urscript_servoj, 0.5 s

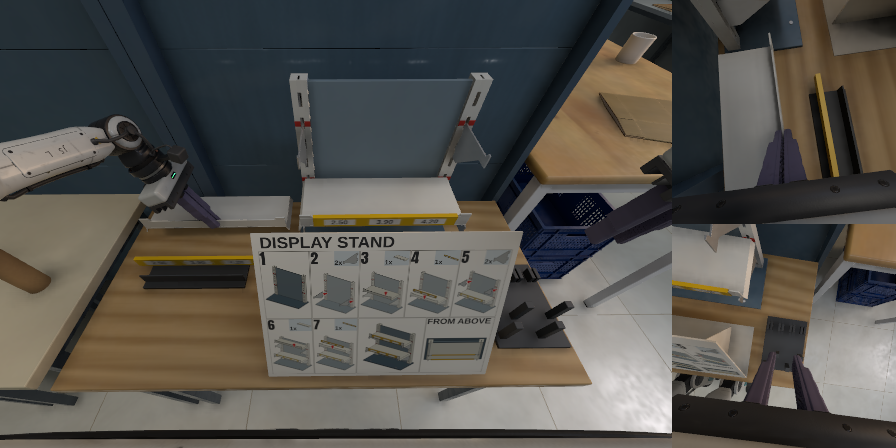R joints 104 87 -88 120 -87 95 -148, 382 -404 279, 18 0 -98, 1 -100 0, 28. L joints 81 43 -100 57 -66 69 -82, 570 304 79, 1 -34 -94, -100 -2 0, 3. Torso joints 388. Base. Head 0 51. Camera 147 0 591, 63 0 -78, 0 -100 0
servoj([1.8139, 1.5270, -1.5367, 2.0968, -1.5147, 1.6541, -2.5785]) # right
rq_move(200) # right
servoj([1.4119, 0.7585, -1.7501, 0.9968, -1.1516, 1.1971, -1.4306]) # left
rq_move(250) # left
set_torso([0.388])
set_base([0.000, 0.000, 0.0000])
set_head([-0.0019, 0.8894])

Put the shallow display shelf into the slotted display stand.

servoj([1.8137, 1.5282, -1.5369, 2.0980, -1.5152, 1.6533, -2.5787]) # right
servoj([1.6722, 0.9094, -1.7489, 1.2715, -1.1503, 1.3712, -1.2450]) # left
rq_move(255) # left
set_base([0.000, 0.000, 0.0001])
set_head([-0.0041, 0.8882])
